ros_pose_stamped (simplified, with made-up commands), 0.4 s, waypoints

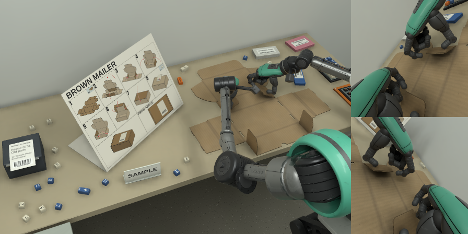R 647 -74 27, 10 11 -99, 77 62 14, 31, tips 19 15 107, 16 78 107, 6 43 75, -10 41 66, -21 39 60. L 649 54 27, 10 -10 -99, -75 64 -14, 30, tips 19 -16 107, 16 -78 107, 6 -43 74, -10 -40 66, -21 -39 60. Base. Camera -315 752 1089, 64 -31 -70, -43 -90 0
right_pose: {position: {x: 0.6466, y: -0.0736, z: 0.0274}, orientation: {x: 0.432, y: 0.899, z: 0.070, w: 0.021}}
right_gripper: {position: 0.0313}
right_thumb: {thumb_x: 0.0189, thumb_y: 0.0146, thumb_z: 0.1073}
right_index: {index_x: 0.0159, index_y: 0.0783, index_z: 0.1074}
right_middle: {middle_x: 0.0060, middle_y: 0.0434, middle_z: 0.0747}
right_ring: {ring_x: -0.0097, ring_y: 0.0407, ring_z: 0.0661}
right_little: {little_x: -0.0209, little_y: 0.0393, little_z: 0.0597}
left_pose: {position: {x: 0.6492, y: 0.0540, z: 0.0265}, orientation: {x: -0.417, y: 0.906, z: -0.067, w: 0.022}}
left_gripper: {position: 0.0301}
left_thumb: {thumb_x: 0.0188, thumb_y: -0.0155, thumb_z: 0.1070}
left_index: {index_x: 0.0162, index_y: -0.0779, index_z: 0.1072}
left_middle: {middle_x: 0.0062, middle_y: -0.0435, middle_z: 0.0741}
left_ring: {ring_x: -0.0097, ring_y: -0.0400, ring_z: 0.0661}
left_little: {little_x: -0.0209, little_y: -0.0393, little_z: 0.0596}
base: {forward: 0.0000, left: 0.0000, turn_left: 0.000}

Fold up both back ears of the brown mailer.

right_pose: {position: {x: 0.6462, y: -0.0632, z: 0.0037}, orientation: {x: 0.432, y: 0.899, z: 0.071, w: 0.023}}
right_gripper: {position: 0.0312}
right_thumb: {thumb_x: 0.0148, thumb_y: 0.0159, thumb_z: 0.1072}
right_index: {index_x: 0.0159, index_y: 0.0782, index_z: 0.1076}
right_middle: {middle_x: 0.0059, middle_y: 0.0431, middle_z: 0.0745}
right_ring: {ring_x: -0.0098, ring_y: 0.0399, ring_z: 0.0659}
right_little: {little_x: -0.0215, little_y: 0.0393, little_z: 0.0597}
left_pose: {position: {x: 0.6482, y: 0.0438, z: 0.0019}, orientation: {x: -0.418, y: 0.906, z: -0.068, w: 0.024}}
left_gripper: {position: 0.0304}
left_thumb: {thumb_x: 0.0161, thumb_y: -0.0149, thumb_z: 0.1069}
left_middle: {middle_x: 0.0061, middle_y: -0.0432, middle_z: 0.0745}
left_ring: {ring_x: -0.0098, ring_y: -0.0401, ring_z: 0.0663}
left_little: {little_x: -0.0215, little_y: -0.0393, little_z: 0.0596}
base: {forward: -0.0003, left: -0.0004, turn_left: 0.000}
